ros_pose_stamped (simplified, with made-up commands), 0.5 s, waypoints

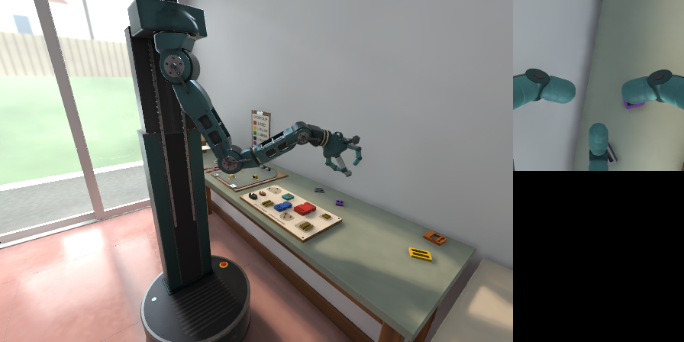R 439 473 153, 36 49 -80, -31 -74 -59, 45, tips 0 -31 137, 26 15 136, -26 15 136. Base. Camera 880 -290 463, -75 56 -36, 60 80 0
pose: {position: {x: 0.4392, y: 0.4732, z: 0.1532}, orientation: {x: -0.925, y: 0.207, z: -0.131, w: 0.292}}
gripper: {position: 0.0445}
thumb: {thumb_x: 0.0000, thumb_y: -0.0306, thumb_z: 0.1366}
index: {index_x: 0.0265, index_y: 0.0153, index_z: 0.1361}
middle: {middle_x: -0.0265, middle_y: 0.0153, middle_z: 0.1361}
base: {forward: 0.0000, left: 0.0000, turn_left: 0.000}

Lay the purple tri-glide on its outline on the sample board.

pose: {position: {x: 0.4373, y: 0.4733, z: 0.1541}, orientation: {x: -0.925, y: 0.207, z: -0.132, w: 0.292}}
gripper: {position: 0.0447}
thumb: {thumb_x: 0.0000, thumb_y: -0.0311, thumb_z: 0.1362}
index: {index_x: 0.0264, index_y: 0.0157, index_z: 0.1361}
middle: {middle_x: -0.0264, middle_y: 0.0157, middle_z: 0.1360}
base: {forward: -0.0449, left: 0.0001, turn_left: -0.008}
